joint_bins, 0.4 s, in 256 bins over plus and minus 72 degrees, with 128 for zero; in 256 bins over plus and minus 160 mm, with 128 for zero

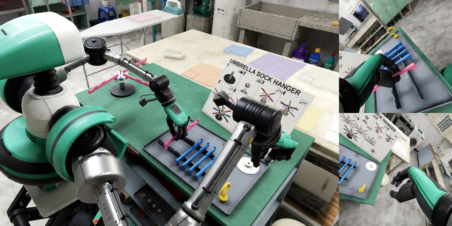R joints 112 114 -69 113 92 -87 9, 333 -527 1132, 0 0 -100, 99 -17 0, 17, tips 15 31 125, 24 63 126, 6 63 126, -10 40 66, -21 39 60. L joints 105 11 -101 95 102 -43 -10, 400 -172 934, 0 0 -100, -2 100 0, 3, tips 15 -38 124, 24 -56 125, 6 -56 125, -10 -41 57, -22 -41 52. Torso joints 236. Base. Camera -106 -646 1578, 56 57 -61, 71 -70 0

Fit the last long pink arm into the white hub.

128 128 128 128 128 128 128 47 128 128 128 128 128 128 128 128 128 128 128 128 128 128 128 143 145 130 143 132 123 141 0 128 128 128 128 128 128 128 128 128 127 127 127 128 128 128 129 128 128 128
